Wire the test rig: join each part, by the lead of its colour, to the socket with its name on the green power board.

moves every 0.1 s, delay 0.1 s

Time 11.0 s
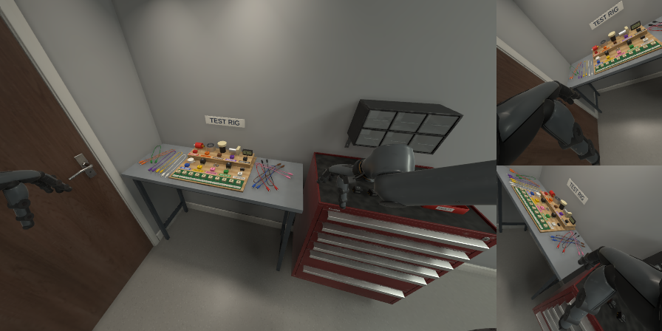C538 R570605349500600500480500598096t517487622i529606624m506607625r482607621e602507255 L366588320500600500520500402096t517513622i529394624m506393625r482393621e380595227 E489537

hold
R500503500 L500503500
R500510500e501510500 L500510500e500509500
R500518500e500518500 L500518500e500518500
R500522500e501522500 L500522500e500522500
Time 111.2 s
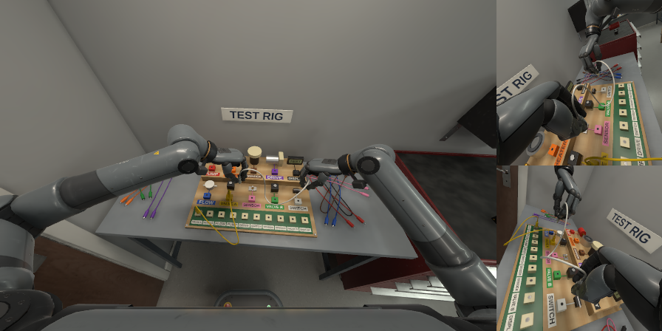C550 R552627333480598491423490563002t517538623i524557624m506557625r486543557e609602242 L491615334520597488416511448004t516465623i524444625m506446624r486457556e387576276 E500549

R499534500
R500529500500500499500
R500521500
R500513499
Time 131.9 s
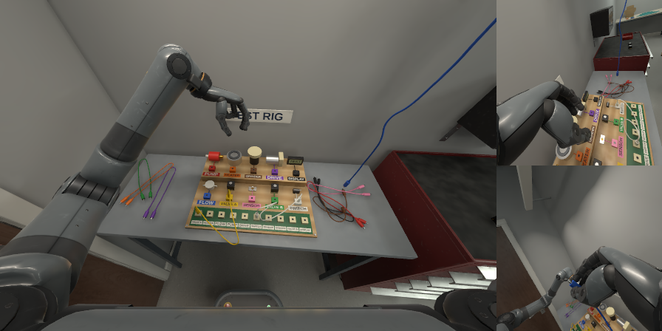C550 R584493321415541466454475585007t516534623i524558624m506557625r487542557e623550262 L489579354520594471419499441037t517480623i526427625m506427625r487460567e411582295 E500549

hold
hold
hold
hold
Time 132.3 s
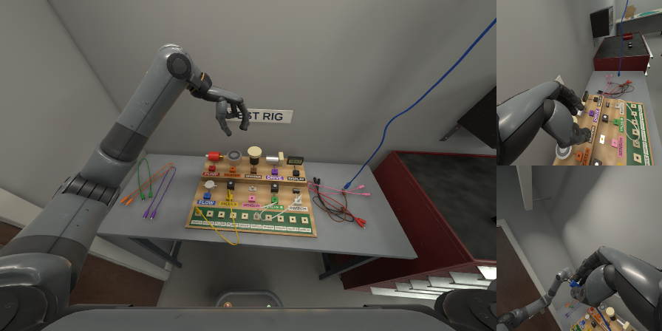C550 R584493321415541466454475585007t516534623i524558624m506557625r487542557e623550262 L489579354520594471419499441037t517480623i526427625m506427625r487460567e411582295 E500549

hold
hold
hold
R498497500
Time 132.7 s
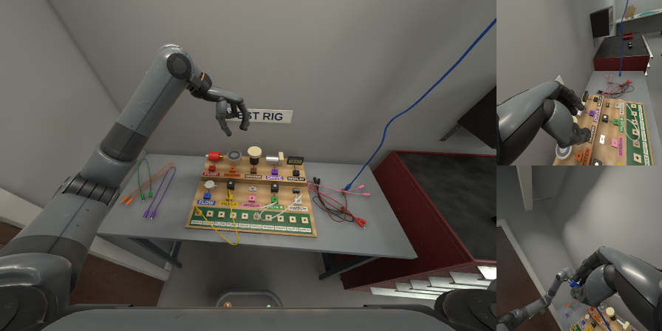C550 R584493321415541466454475585007t516534623i524558624m506557625r487542557e623550262 L489579354520594471419499441037t517480623i526427625m506427625r487460567e411582295 E500549

R497493501501499500500
R496490501e498492504
R495488501501500500500e498492502
R492485500e498490502
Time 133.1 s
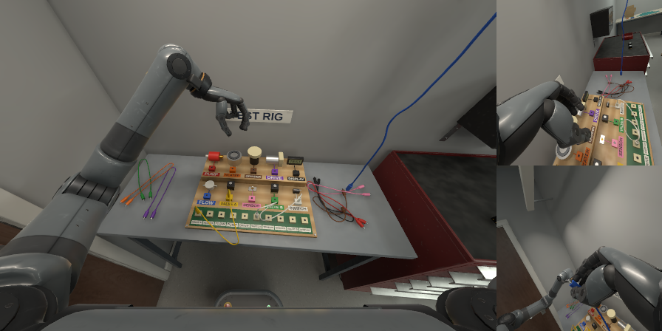C550 R583491322416541465453474584007t516534623i524558624m506557625r487542557e622548263 L489579354520594471419499441037t517480623i526427625m506427625r487460567e411582295 E500549

R489483500500501499500
R485481501500502499500
R482481502500504498500
R479481502499505498500
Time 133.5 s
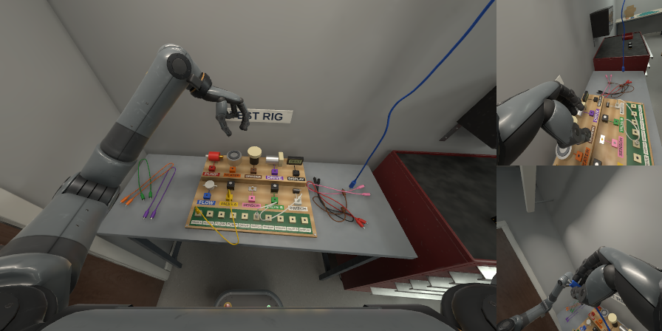C550 R577483322416542467454474585007t516534623i524558624m506557625r487542557e621543265 L489579354520594471419499441037t517480623i526427625m506427625r487460567e411582295 E500549

R475479502499506498500
R472479503499507497500
R468479504498508497500
R464478505498509499500
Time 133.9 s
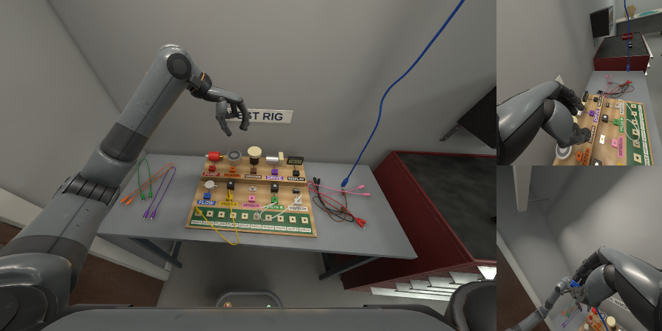C550 R566474324415546474461478590007t516534623i524558624m506557625r487542557e619537267 L489579354520594471419499441037t517480623i526427625m506427625r487460567e411582295 E500549

R461478505498511499500
R458479505497512499500
R456480505496513500500
R454483505496514501500
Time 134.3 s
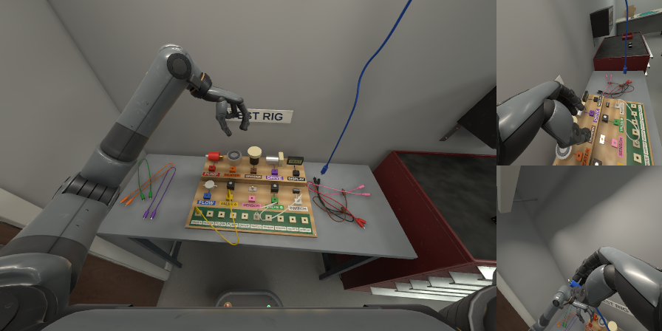C550 R549465326413547486476483595007t516534623i524558624m506557625r487542557e615529271 L489579354520594471419499441037t517480623i526427625m506427625r487460567e411582295 E500549

R454486505496514501500
R456489506495514502500
R458491506495514503500
R462494506497512503500t503512496m500493496r500501499
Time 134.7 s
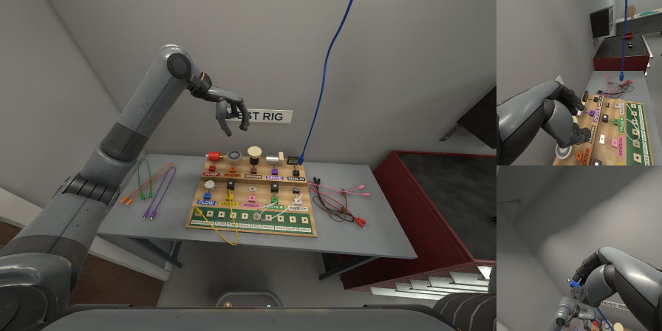C550 R531459329411545500494489599007t516534623i524558624m506557625r487542557e609522275 L489579354520594471419499441037t517480623i526427625m506427625r487460567e411582296 E500549

R465495505497511503500e487485506
R469495505497510504500
R473495504498509504500
R476497504498508504500
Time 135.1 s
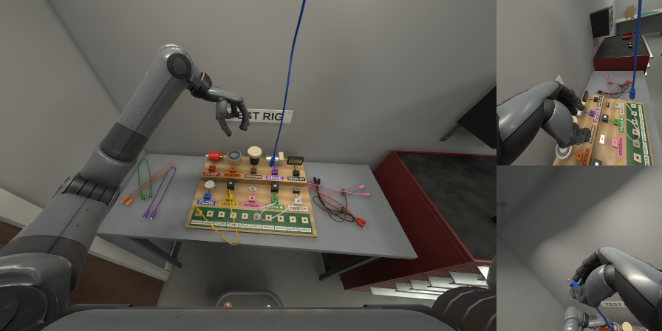C550 R516456332410541513511494599007t517533623i524558624m506556624r486543556e603515279 L489579354520594471419499441037t517480623i526427625m506427625r487460567e412582295 E500549

R479497503498506504500
R483498503499505503500
R487499502499504503500
R490498501499503503500
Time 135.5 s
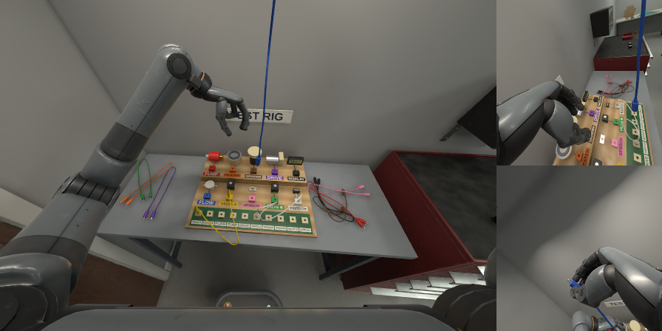C550 R506455334409537521522497598007t518533623i524558624m506556624r486543556e598512282 L489579354520594471419499441037t517480623i526427625m506427625r487460567e412582295 E500549

R493499501499502502500
Rt501513496i500493497m500494498
hold
hold
